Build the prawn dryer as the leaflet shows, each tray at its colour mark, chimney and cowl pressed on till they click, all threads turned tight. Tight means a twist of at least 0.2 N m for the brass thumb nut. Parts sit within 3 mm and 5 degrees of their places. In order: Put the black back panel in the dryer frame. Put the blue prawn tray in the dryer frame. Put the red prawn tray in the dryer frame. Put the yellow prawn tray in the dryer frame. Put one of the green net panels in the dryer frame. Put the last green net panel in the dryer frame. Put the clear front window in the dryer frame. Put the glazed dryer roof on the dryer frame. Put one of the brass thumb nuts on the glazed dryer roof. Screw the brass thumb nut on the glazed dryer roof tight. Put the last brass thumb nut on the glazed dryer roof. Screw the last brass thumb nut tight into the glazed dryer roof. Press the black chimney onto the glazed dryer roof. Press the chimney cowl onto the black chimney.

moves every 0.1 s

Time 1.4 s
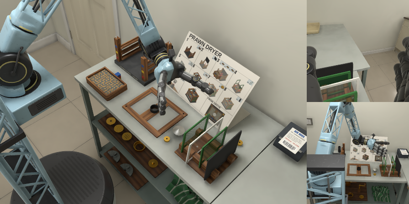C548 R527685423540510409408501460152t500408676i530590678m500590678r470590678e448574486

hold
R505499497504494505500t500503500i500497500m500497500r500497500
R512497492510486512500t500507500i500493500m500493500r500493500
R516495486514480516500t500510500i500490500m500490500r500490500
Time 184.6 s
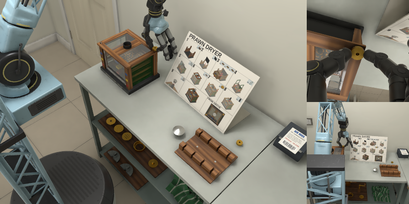C548 R501716538501600501576500435022t500476675i530599675m500521677r470595677e430566495

R500501500499518500500m500501500
Rt500500499m500501500
R501500500t500500499
Rt500501500
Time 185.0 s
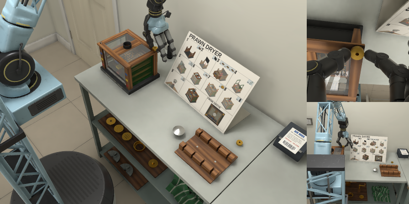C548 R501716538500600500570500429025t500475675i530599675m500522677r470595677e428566497

R500500501500487500500t500501500
R500500500500467500500e509498485
R500499499500452500500t500501500
R500499499501448500500
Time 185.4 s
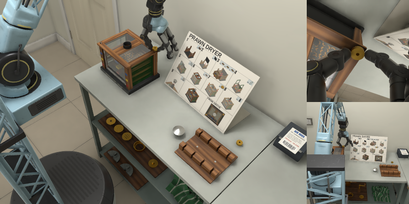C548 R501716538501600500596499470025t500475675i530599675m500523677r470595677e432566493

R500500500501448500500
R500500500500448500500m500499500
R500500500500448500500
R500499500500449500500
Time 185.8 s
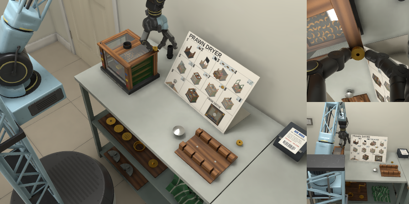C548 R501716538501600500590499544025t500475675i530599675m500523677r470595677e437565486

R500499500500449500500
R500500500500448500500
R500500500500448501500
R500500499500449501500e516505478
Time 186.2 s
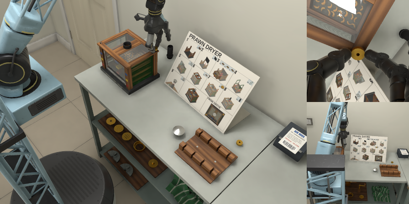C548 R501716538501600500536499593025t500475675i530599675m500523677r470595677e442566478

R500500499500449500500
R500500500500448500500
R499500500500448500500
R500500500500449500500t500501501i500526482m500501501r500530480
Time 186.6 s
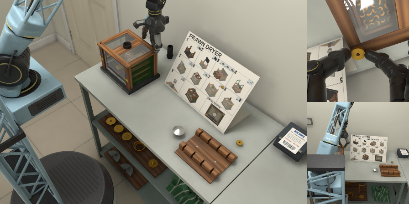C548 R501716538501600500463500593025t500475675i530600675m500523678r470595676e448569470

R500501499500449500500t500502500i500525483m500496499r500529481
R500500500500455500500t500506498i500515489m500488496r500518488
R500500500500490500500t500511496i500498502m500481493r500495503
R500500500500528500500i500492506r500492506e495497508
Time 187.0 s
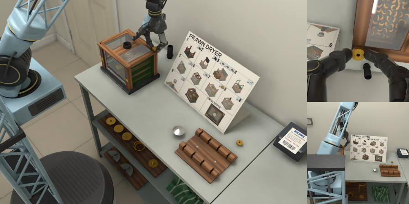C548 R501716538501600500432500574020t500478675i530616665m500521677r470615664e452571465

R500500500500549500500t500511497i500494504m500483494r500492506
R500500500500553500500i500495503r500492505
R500500500500553500500t500510497i500492505r500492505
R500500500500552500500t500509497i500492505r500492505
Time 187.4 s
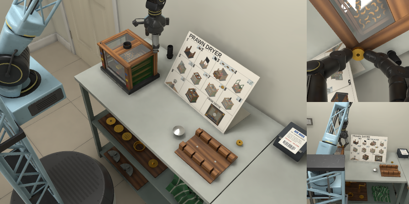C548 R501716538501600500501500600020t500478675i530608670m500521677r470606670e446568472

R501500500500552500500t500507498i500492505m500487496r500492505
R501500500500552500500i500493504m500488496r500492504
R501500500500552500500t500506498m500489497r500493504
R501500499500551500500t500505498m500490497r500494502
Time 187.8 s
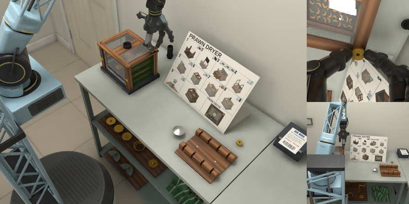C548 R501716538500600500569500572020t500478675i530600674m500521677r470598675e441566480

R501500499500551500500i500497501m500491497r500496502
R500500499500551499500m500492497
R500500499500552499500t500504499i500497501
R500500499500552500500t500505498i500497501
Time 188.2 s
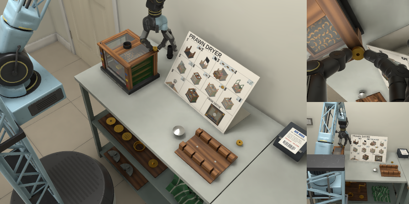C548 R501716538501600501600499506021t500477675i530597675m500521677r470595676e435565488

R501501499500552500500t500506498i500497501m500491497
R500501499499551500500t500503499i500499500m500496499e490501517
R500501499499551500500t500501500i500502499m500501500
R500501499500533500500t500499500
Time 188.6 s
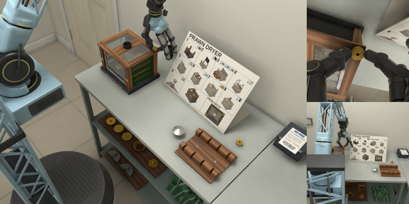C548 R501716538500600500583500444022t500476675i530595676m500521677r470594677e431566495

R500500500500494500500m500501500
R500500499500462500500t500499500m500501500
R501500499500449500500m500501500
R500500500500447500500
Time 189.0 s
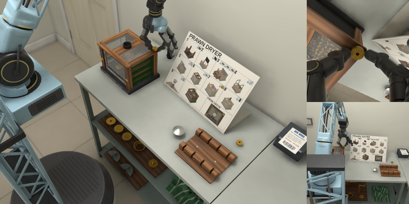C548 R501716538500600500599500484026t500474676i530597675m500523678r470594677e433565491

R500500500500447500500
R500499500500448500500t500500499
R500499500500448500500
R500500500501448500500i500509495r500510495
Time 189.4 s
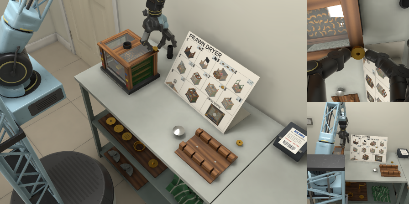C548 R501716538501600500582499557026t500475675i530597675m500524678r470594676e438566484

R500500500501448500500t500499500i500515492m500501500r500517491
R500500500500449500500t500499501r500517491e515504479
R499500500500449500500i500510494r500511493
R500501500500449500500i500510493r500510493
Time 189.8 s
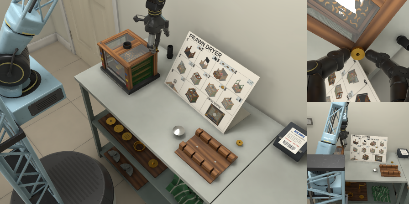C548 R501716538501600501531499595028t500474676i530612667m500524678r470612667e443567476

R500500499500448500500i500510492r500509493
R499500500500448500500i500509493r500509492
R499500500500449500500t500502500i500506495m500499500r500507494
R500500500500449500500t500501500
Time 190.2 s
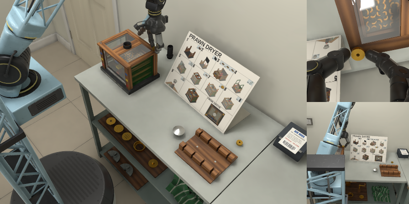C548 R501716538501600501450500586027t500474676i530622660m500524678r470620661e449569468

R500500500500451500500t500504499i500502498m500494499r500504496
R500500500500481500500t500502500i500502498m500499500r500503497
R500500500500519500500m500498499r500501499
R500500501500543500500t500506498i500500499m500491497r500497503
